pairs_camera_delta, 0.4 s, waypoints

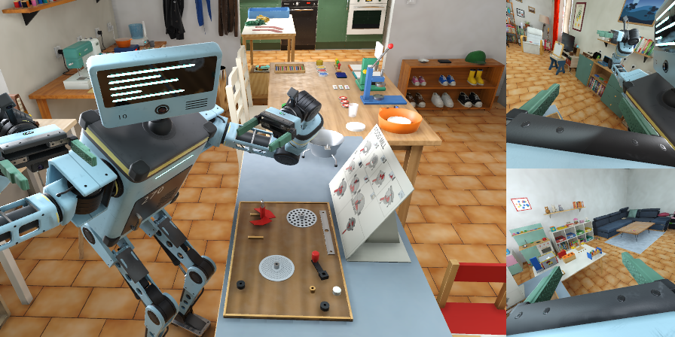R -343 2 658, 76 45 -47, -64 33 -70, 110. L 9 -80 995, -70 50 -50, -70 -39 59, 110. Base. Camera 823, -3 -86 -51

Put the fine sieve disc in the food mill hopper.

R: position x=+0 y=+1 z=+0 | L: position x=+5 y=+26 z=+5 rotation rx=+3.5 ry=-3.1 rz=-5.7 grip=-19
